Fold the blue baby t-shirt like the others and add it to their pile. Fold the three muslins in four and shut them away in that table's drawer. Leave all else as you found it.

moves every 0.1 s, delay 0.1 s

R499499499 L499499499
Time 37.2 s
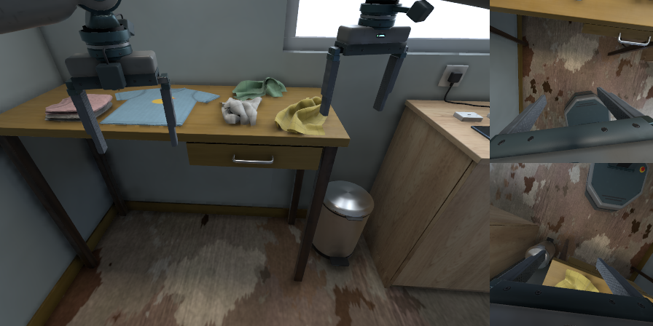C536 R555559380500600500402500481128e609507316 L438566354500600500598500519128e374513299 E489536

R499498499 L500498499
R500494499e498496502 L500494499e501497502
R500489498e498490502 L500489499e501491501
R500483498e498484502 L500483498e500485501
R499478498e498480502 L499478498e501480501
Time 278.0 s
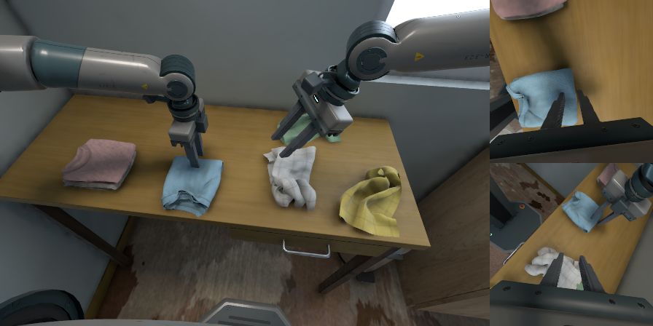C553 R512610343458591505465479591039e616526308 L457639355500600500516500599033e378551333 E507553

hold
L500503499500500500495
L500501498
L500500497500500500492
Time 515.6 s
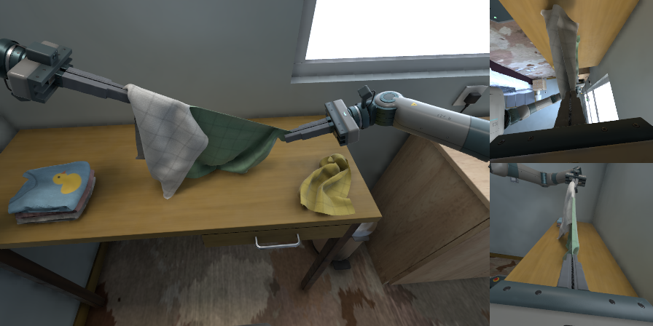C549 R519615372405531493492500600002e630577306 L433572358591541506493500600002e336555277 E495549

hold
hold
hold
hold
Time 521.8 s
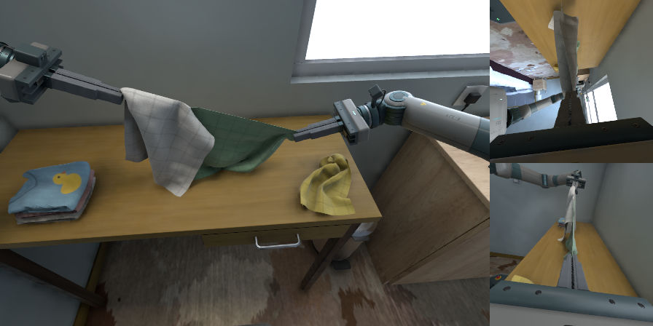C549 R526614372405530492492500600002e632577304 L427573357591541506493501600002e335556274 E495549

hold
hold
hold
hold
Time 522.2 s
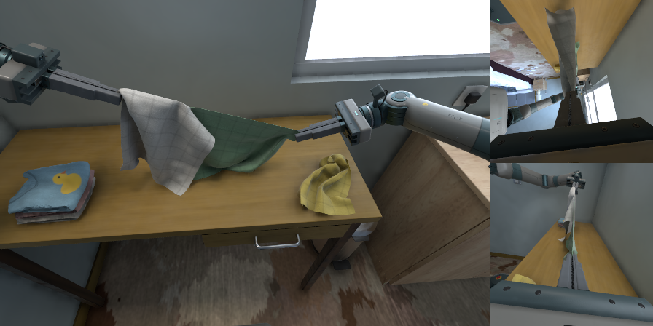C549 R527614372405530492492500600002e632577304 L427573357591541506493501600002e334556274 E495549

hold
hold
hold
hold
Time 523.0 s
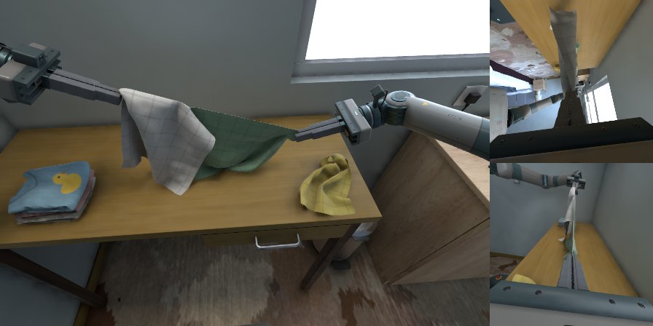C549 R527614372405530492492500600002e632577304 L427573357591541506493501600002e334556274 E495549

hold
hold
hold
hold
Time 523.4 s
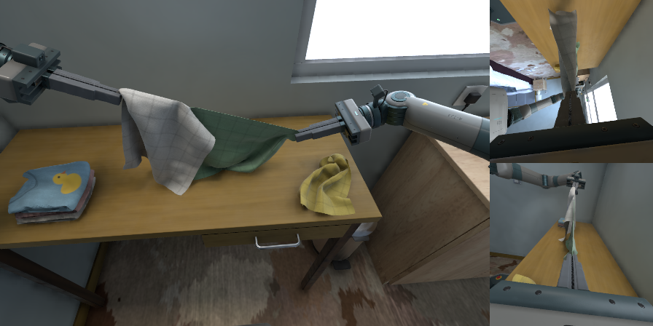C549 R527614372405530492492500600002e632577304 L427573357591541506493501600002e334556274 E495549

hold
hold
hold
hold
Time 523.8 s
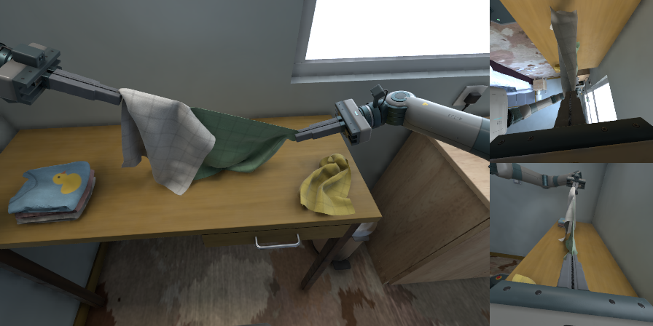C549 R527614372405530492492500600002e632577304 L427573357591541506493501600002e334556274 E495549

hold
hold
hold
R501503501 L494494499
R491503501500501498500 L497495498
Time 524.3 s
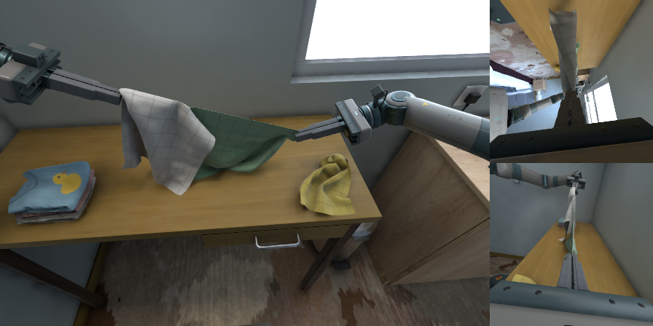C549 R527614372405530492492500600002e632577304 L427573357591541506493501600002e334556274 E495549

R477503500500501496500 L500495497501499500500
R466502499500501495500e486495518 L504496496
R455502498501500495500e482495521 L509497495500500501500
R448501497501500495500e477494526 L513498494
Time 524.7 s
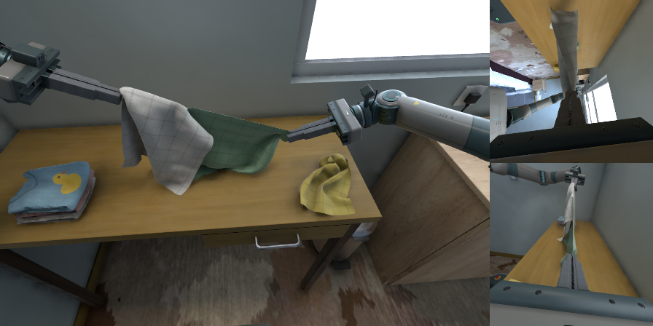C549 R520615372406533493492500600002e629577307 L427572356591541507492501600002e334556273 E495549

R445501497501500495500 L516499495500500502500
R445501496501500495500 L516500495
R445501495501497494500 L516500494500500502500
R445501495501495494500 L516500494
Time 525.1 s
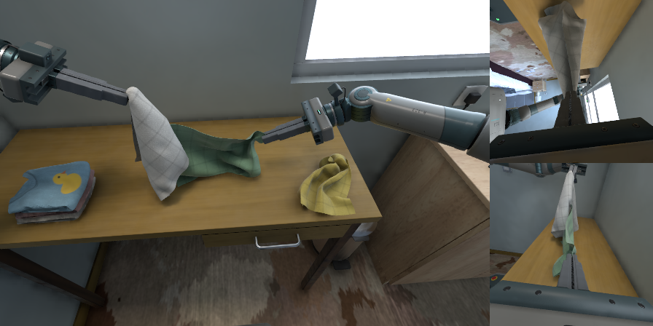C549 R502616372408538493492500600002e622575315 L432572355590543507492501600002e335555274 E495549

R445502495502492494500 L516500494500500501500e503494507
R445503495502491494500 L516500494500500501500e503495506
R446503494502490494500 L516500494500500502500
R446504494502490494500e446488531 L516500494
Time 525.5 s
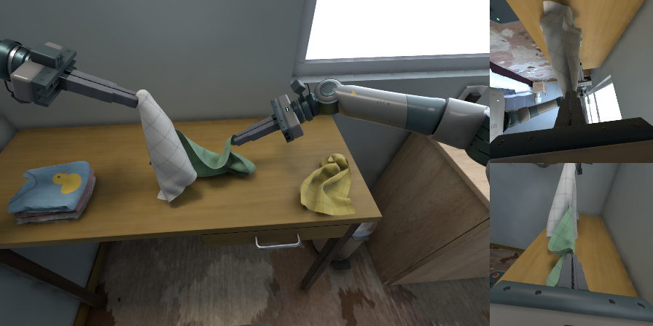C549 R483617370412545486484499599002e608573326 L438572353590544507492501600002e335553275 E495549

R448504494502491494500e445490528 L516500494
R451504495502492494500 L515499495500500501500
R459503496502493495500 L513499495
R469502496502494496500 L510499496500500501500
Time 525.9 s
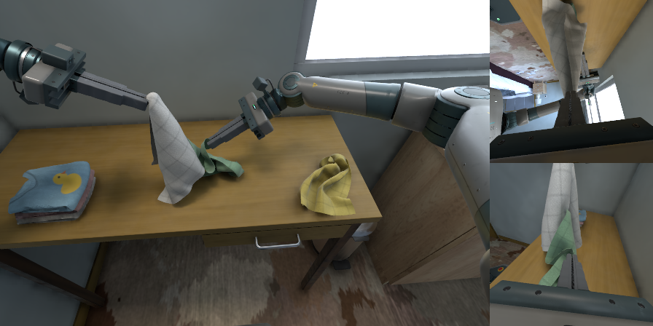C549 R465619369417551477473499596002e590569336 L443573352589546506492501600002e336553277 E495549

R482501497 L507499497500500501500
R492500498
hold
hold
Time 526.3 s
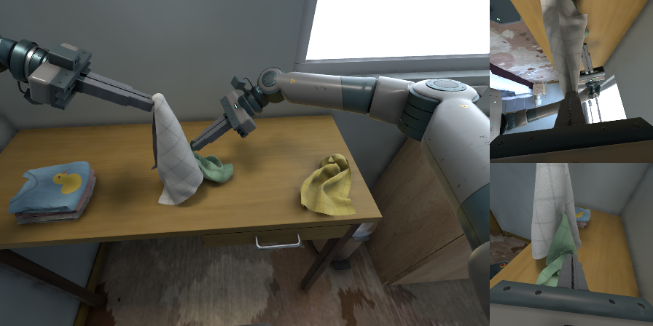C549 R456620368420554473468499595002e581568339 L445573351588547506492501600002e337552278 E495549

hold
hold
hold
hold
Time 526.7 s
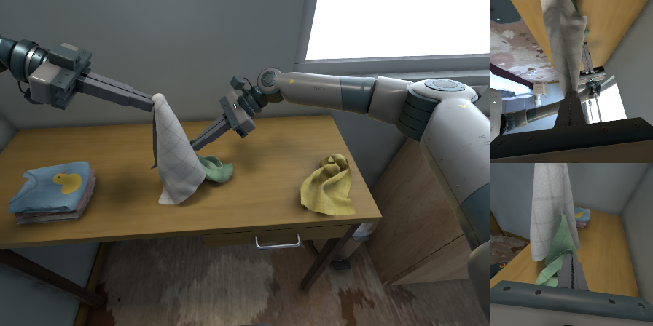C549 R456620368420554474468499595002e580568340 L445573351588547506492501600002e337552278 E495549

hold
hold
hold
hold
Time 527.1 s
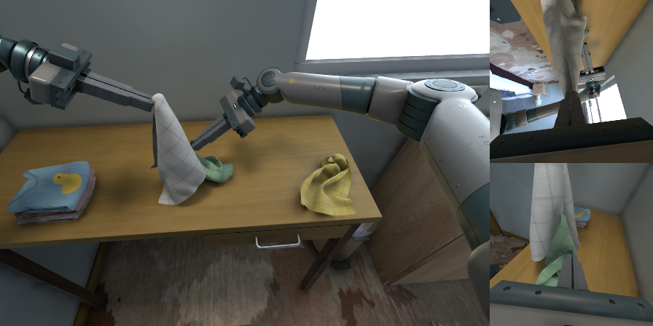C549 R456620368420554474468499595002e580569340 L445573351588547506492501600002e337552278 E495549

hold
hold
hold
R506496499 L498499498500500501500
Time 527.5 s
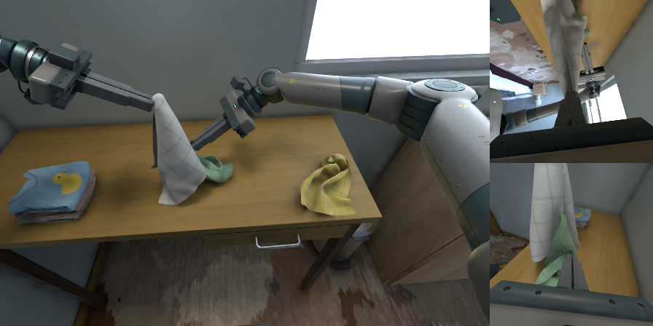C549 R456620368420554474468499595002e580569340 L445573351588547506492501600002e337552278 E495549

R511492499500501500500 L494499497
R518487498 L490498495500500502500
R522484497500502501500 L487497493500500503500
R527482497499503501500 L486497492500500504500
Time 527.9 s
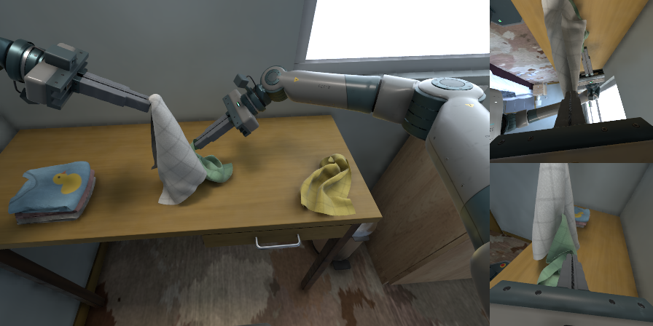C549 R459618368420554474469499595002e583567339 L443573350588548506492501600002e336552276 E495549

R530479496499503502500 L486497490500500504500
R535477495499503502500 L487498488500501504500
R537475493499504502500e538486484 L489498485500501504500
R539473491499504502500 L491499481499501504500
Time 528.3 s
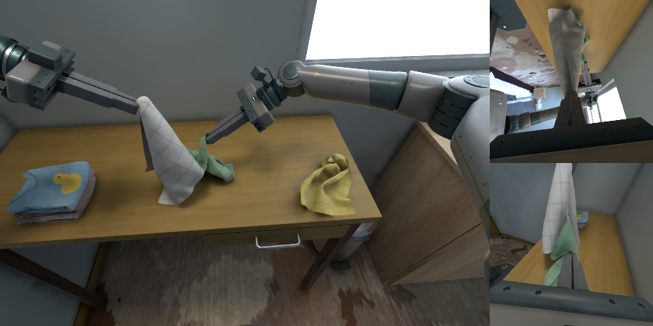C549 R469612367418553477472499596002e594564335 L438573348586551507492501600002e334551273 E495549

R540473489499504501500 L493499478499500504500
R540473487499504501500 L494500474500500504500
R539474487499504502500 L496500472500500503500
R538473486500504502500 L497500471500500503500
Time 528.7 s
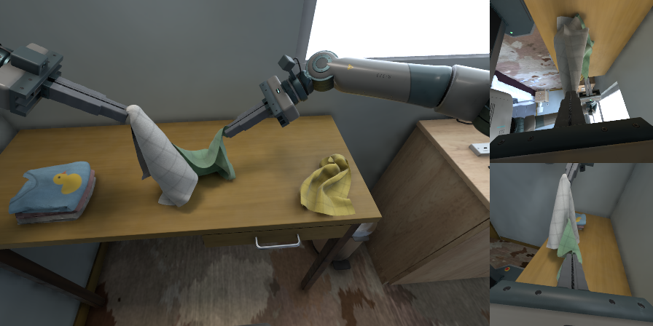C549 R482603364416552481478499597002e608559328 L435573341583555506492501600002e332550267 E495549

R538474486499504502500 L498500471499500503500
R538474485499504501500 L500500471
R538474484499504501500 L500501472499501502500
R539472481500503501500e534488469 L501502471500501502500
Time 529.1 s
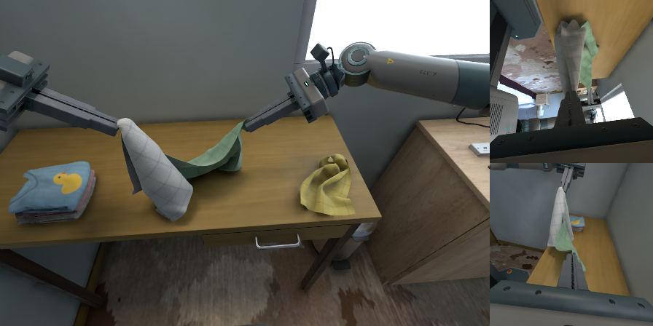C549 R495594360414550486483500599002e621555319 L434573332581558506492501600002e329549260 E495549

R541471479500503502500e532487466 L501503470
R542470477e533488463 L502503468
R541471475499502501500 L502504468500500501500
R538473472499503501500 L502504470
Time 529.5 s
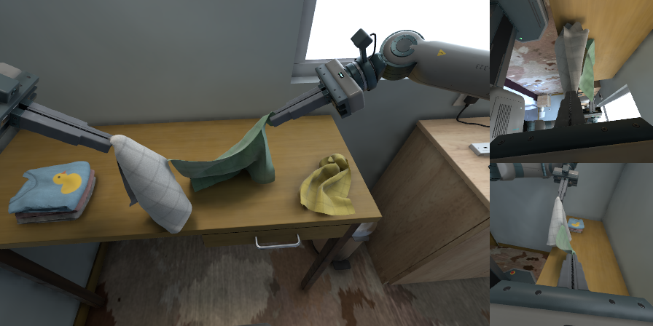C549 R508584353413548489487499599002e633550307 L434574322580560506492500600002e327549253 E495549

R534476470499503501500 L502506472499500501500
R527481468499503501500 L502507476499501501500
R520487466500502501500 L502507480500501502500
R514494460500501501500 L501508486
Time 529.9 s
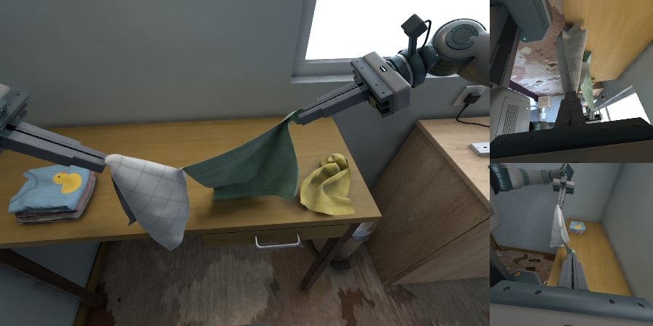C549 R520576344412547492491500600002e643548293 L434576313579560506492501600002e325550246 E495549

R509499454 L500510489500500501500
R507504448 L500513492
R505507446 L500516493
R504510453 L501519494
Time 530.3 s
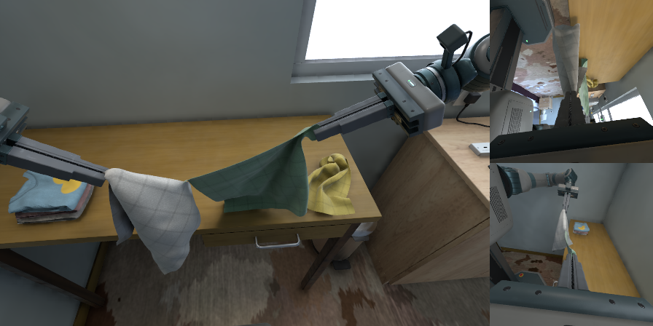C549 R524575329412547494493499600002e650549280 L434579309579562505493501600002e325550243 E495549

R503513464 L501522494
R502520476 L501524495
R502527484 L500526496
R501534489 L500526497
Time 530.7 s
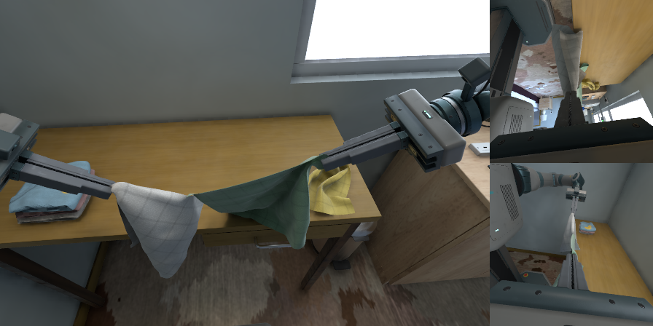C549 R525580316412547493492499600002e653551271 L435587307579561505493501600002e325552241 E495549

R501537492 L500525497
R501538494 L500523497
R501536496e499505503 L500521498
R500531498 L500517498
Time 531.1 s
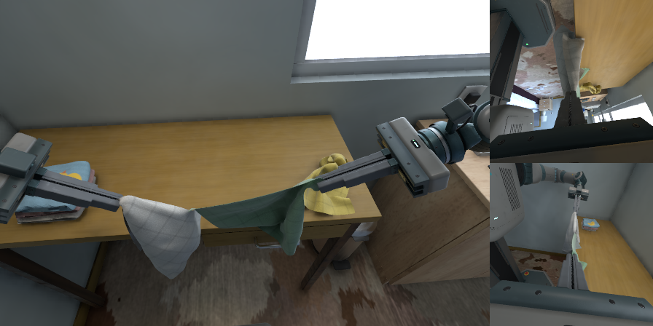C549 R525592313412546493492500600002e654554269 L435596306579561505493501600002e325554240 E495549

R500526498 L499513499
R500517499 L499508499
L500504499
hold
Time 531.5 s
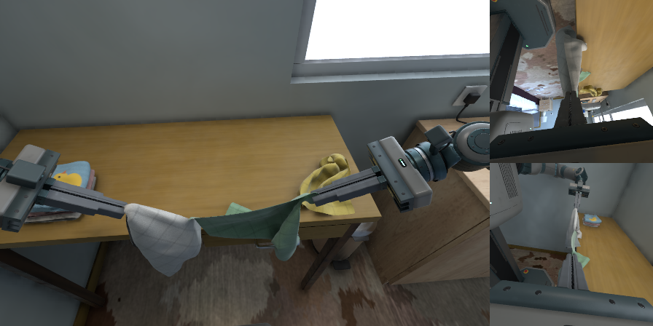C549 R525602313412546493492500600002e653556270 L435601306579561505493501600002e325555240 E495549

hold
hold
hold
hold
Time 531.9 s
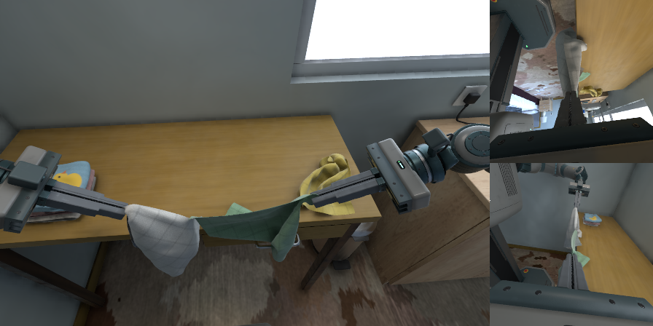C549 R525603313412547493492500600002e653556270 L435602306579562505493501600002e325555240 E495549

hold
hold
hold
hold
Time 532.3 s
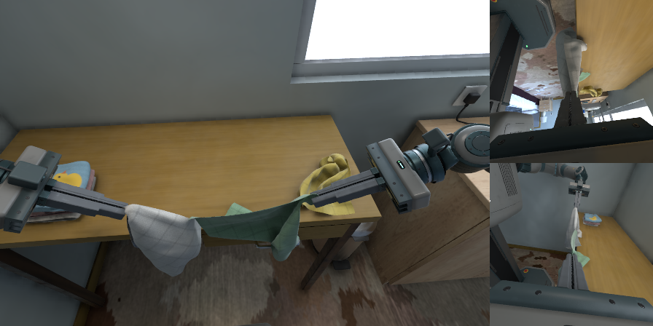C549 R525603313412547493492500600002e653556270 L435602306579562505493501600002e325555240 E495549

hold
hold
hold
hold
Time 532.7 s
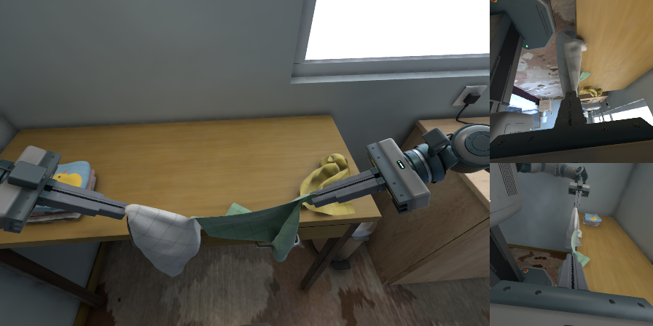C549 R525603313412547493492500600002e653556270 L435602306579562505493501600002e325555240 E495549

hold
hold
hold
hold
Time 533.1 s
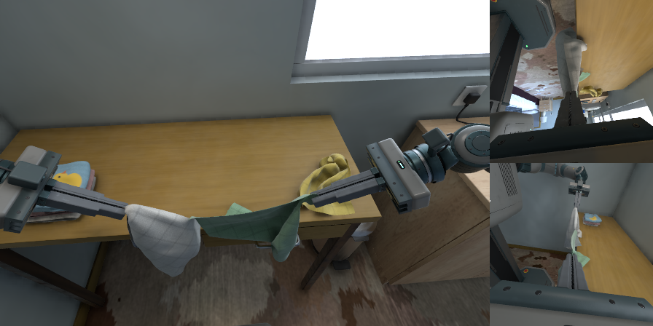C549 R525603313412547493492500600002e653556270 L435602306579562505493501600002e325555240 E495549

hold
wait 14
R502485499 L499485499
R504470499 L497470499
R506455499 L496454499
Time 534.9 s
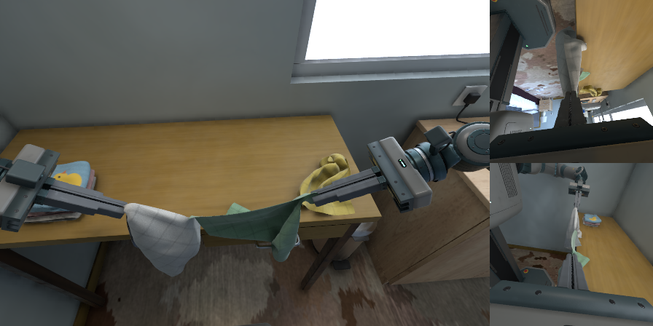C549 R526600313412547493492500600002e654556269 L435599306579562505492501600002e325555239 E495549

R506447499e502494493 L497446498e500487500
R505442499e502488494 L498442499e500491502
R504441499e501491498 L498441499e501487506
R502444499e500486500 L499446499e500491505
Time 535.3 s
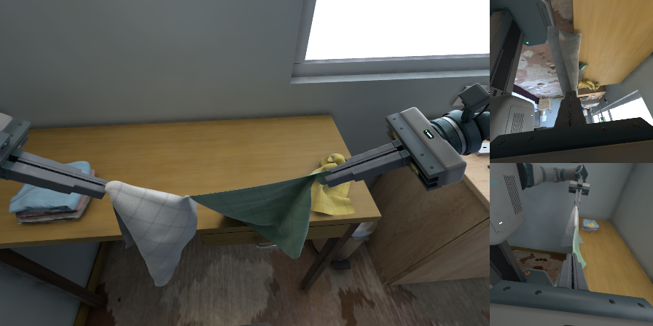C549 R528583313412547493492500600002e654553267 L433581306578562506492500600002e324551239 E495549

R501451499 L499452499e501489508
R500468498 L500468498
R500483498
hold
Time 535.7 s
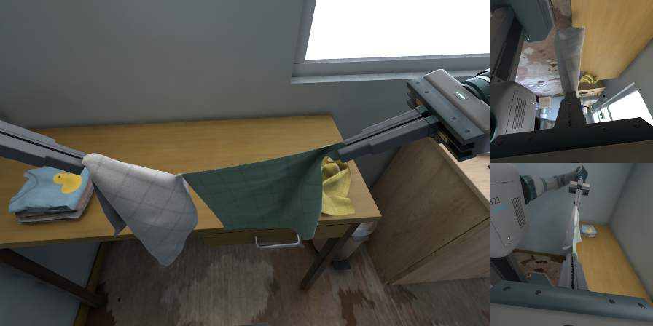C549 R528568313412547493492500600002e654549267 L433567306578562506492501600002e325548242 E495549

hold
hold
hold
hold
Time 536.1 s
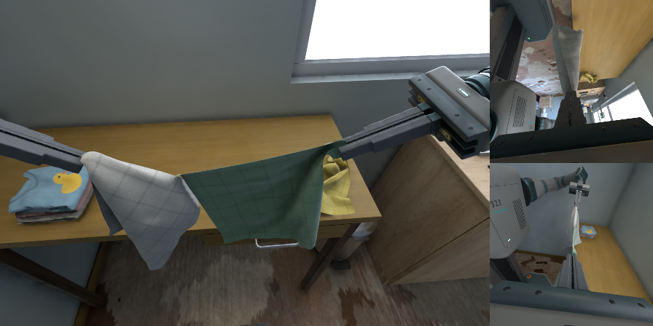C549 R528567313412547493492500600002e654548267 L433566306579562505493501600002e325547242 E495549

hold
hold
hold
hold
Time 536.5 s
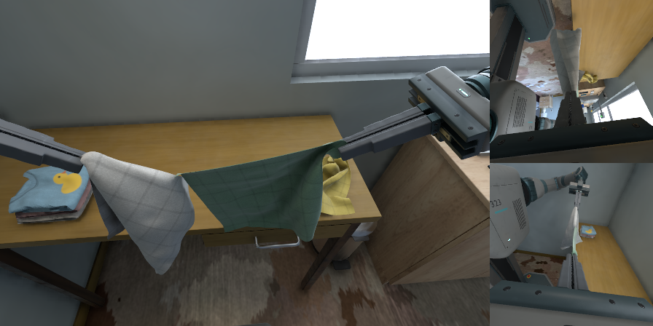C549 R528567313412547493492500600002e654548267 L433566306579562505493501600002e325547242 E495549

hold
hold
hold
hold
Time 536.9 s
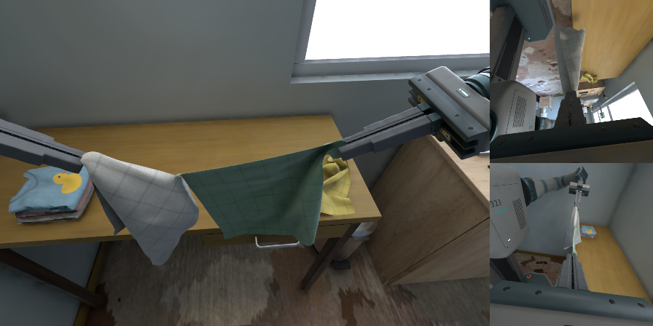C549 R528567313412547493492500600002e654548267 L433566306579562505493501600002e325547242 E495549

hold
hold
hold
hold
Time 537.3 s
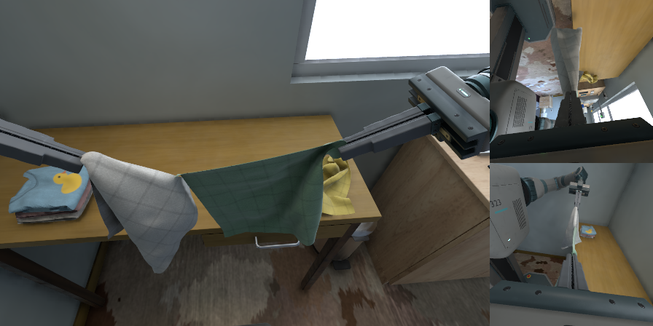C549 R528567313412547493492500600002e654548267 L433566306579562505493501600002e325547242 E495549

hold
hold
hold
hold
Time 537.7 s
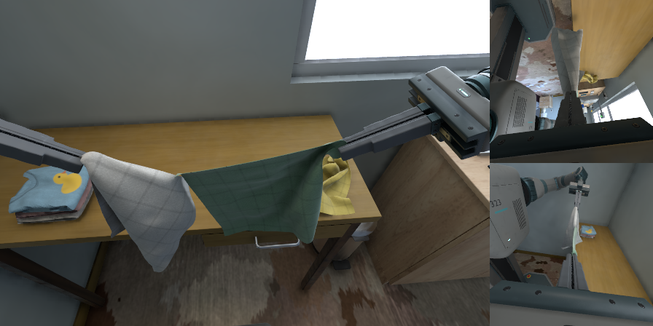C549 R528567313412547493492500600002e654548267 L433566306579562505493501600002e325547242 E495549

hold
hold
hold
hold
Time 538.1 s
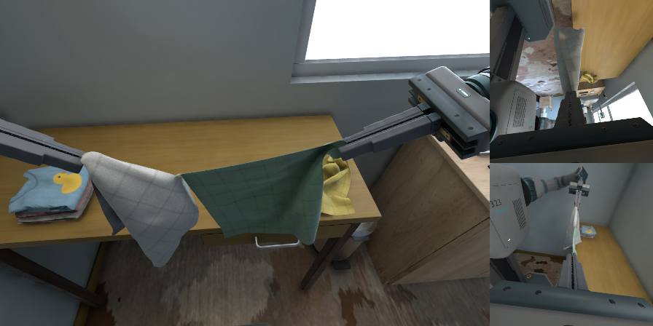C549 R528567313412547493492500600002e654548267 L433566306579562505493501600002e325547242 E495549

hold
hold
hold
hold
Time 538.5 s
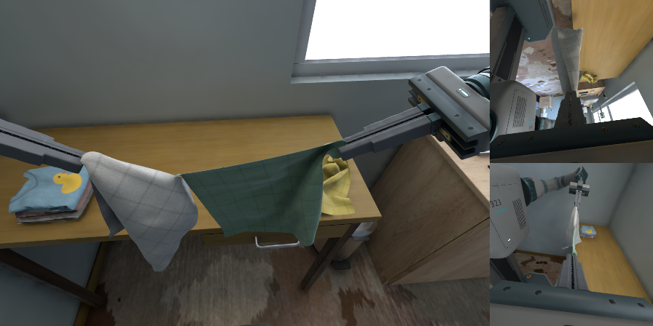C549 R528567313412547493492500600002e654548267 L433566306579562505493501600002e325547242 E495549

hold
hold
hold
hold
